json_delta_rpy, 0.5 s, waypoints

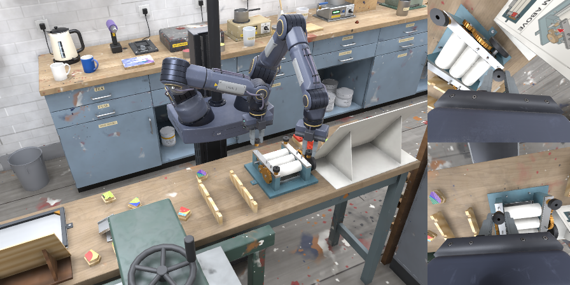R 385 0 146, -1 0 -100, 5 100 0, 26. L 539 142 144, 0 0 -100, 77 64 0, 24. Base. Camera 1437 -578 964, -77 29 -57, 38 92 -5

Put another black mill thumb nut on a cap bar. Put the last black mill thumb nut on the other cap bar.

{"right": {"position": {"x": -0.6, "y": 1.1, "z": -0.7}, "rotation": {"roll": 0.2, "pitch": -0.1, "yaw": -0.2}, "grip": 0.00}, "left": {"position": {"x": 0.6, "y": -1.4, "z": 0.4}, "grip": 0.00}, "base": {"forward": 0.1, "left": 0.1, "turn_left": 0.0}}
